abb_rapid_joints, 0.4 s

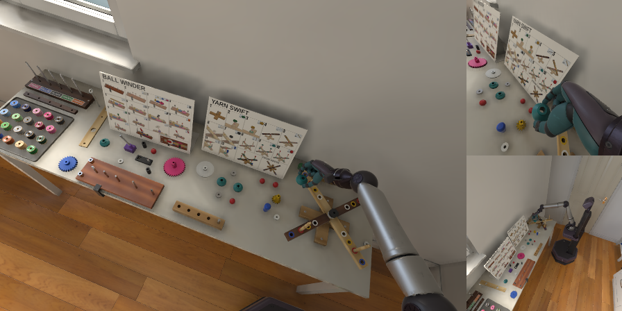R joints 4 32 24 75 22 45 -20, 620 239 216, -19 34 -92, 87 49 0, 24, tips 16 18 125, 15 72 126, 6 44 68, -10 42 60, -21 40 55. Torso joints 515. Base. Camera 120 439 1058, 50 9 -86, 33 -94 10
MoveAbsJ [4.4,32.2,24.3,74.6,22.4,45.3,-20.5], vmax, fine, tool0;
g_MoveTo 24.5;
Set_thumb [15.6,18.4,125.0];
Set_index [14.6,72.1,125.7];
Set_middle [6.1,43.7,67.6];
Set_ring [-9.7,41.5,60.4];
Set_little [-21.1,39.9,54.7];
Set_torso [515.3];
Set_base [0.0,0.0,0.0];

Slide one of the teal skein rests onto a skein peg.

MoveAbsJ [16.1,33.8,24.1,70.0,24.9,53.7,-28.6], vmax, fine, tool0;
g_MoveTo 9.7;
Set_thumb [16.1,24.7,124.4];
Set_index [15.3,66.2,124.7];
Set_middle [6.1,43.7,67.7];
Set_ring [-9.8,41.6,60.5];
Set_little [-20.7,39.9,54.8];
Set_base [-0.1,-0.1,0.0];
